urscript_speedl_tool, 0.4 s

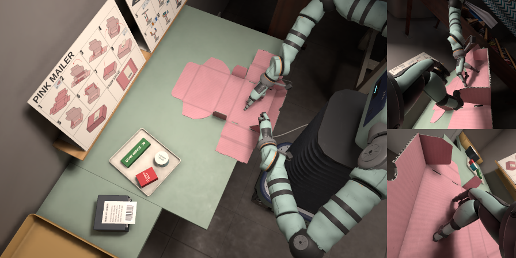R 270 1167 634, -2 100 -1, -81 -2 -59, 60, tips 12 -11 103, 13 87 105, 5 37 61. L 271 1073 489, -4 83 56, 7 56 -82, 27, tips 13 -12 90, 13 -67 92, 5 -36 63. Base. Camera 1178, 1 92 40, 100 -1 0

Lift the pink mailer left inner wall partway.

speedl(in_tool([0.001, 0.000, -0.001, 0.00, 0.00, 0.00]), a=5) # right
rq_move(75) # right
set_thumb([0.000, 0.000, 0.000]) # right
set_index([0.000, 0.000, 0.000]) # right
set_middle([0.000, 0.000, 0.000]) # right
speedl(in_tool([-0.054, 0.182, -0.006, -0.06, -0.40, -0.60]), a=5) # left
rq_move(170) # left
set_thumb([0.000, 0.000, 0.000]) # left
set_index([0.000, 0.000, 0.000]) # left
set_middle([0.000, 0.000, 0.000]) # left
set_base([0.000, 0.000, 0.000])
